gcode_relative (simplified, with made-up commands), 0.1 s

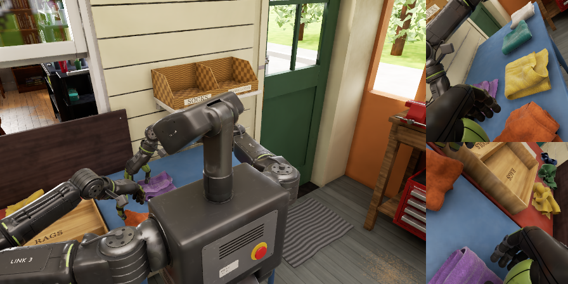R 550 20 855, 10 -12 -99, 3 99 -12, 28, tips 15 26 123, 21 69 125, 4 70 125, -13 70 121, -27 73 109. L 354 117 913, 15 -8 -99, -42 89 -14, 60, tips 15 -9 124, 21 -84 125, 4 -84 125, -12 -85 121, -27 -87 109. Base. Camera -412 290 1536, 75 -48 -46, -55 -84 -2

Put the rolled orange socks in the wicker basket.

T1 G91 G1 X0.5 Y0.3 Z-7.1 A-0.3 B0.0 C-0.4 S31.7
T1 M100 (thumb) -0.5 0.9 0.3
T2 G91 G1 X0.0 Y0.0 Z0.0 A0.0 B0.0 C0.0 S60.2
